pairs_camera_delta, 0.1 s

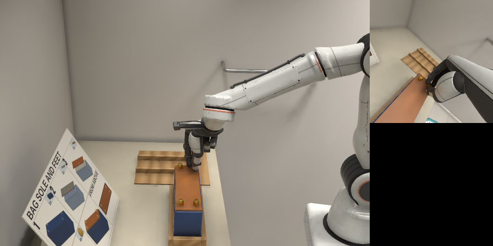R 30 131 1357, -6 89 45, -21 -45 87, 5, tips 21 55 175, 33 80 178, 8 81 177, -14 57 90, -30 57 81. Base. Camera 862, 4 -89 -45

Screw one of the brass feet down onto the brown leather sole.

position x=-2 y=+2 z=+2 rotation rx=-0.8 ry=+24.2 rz=+11.8 grip=-5 thumb thumb_x=+3 thumb_y=+19 thumb_z=-7 index index_x=-3 index_y=-12 index_z=-5 middle middle_x=+0 middle_y=-10 middle_z=-5 ring ring_x=+0 ring_y=+0 ring_z=-4 little little_x=+1 little_y=+1 little_z=-2 | base forward=+0 left=+0 turn_left=+0.0
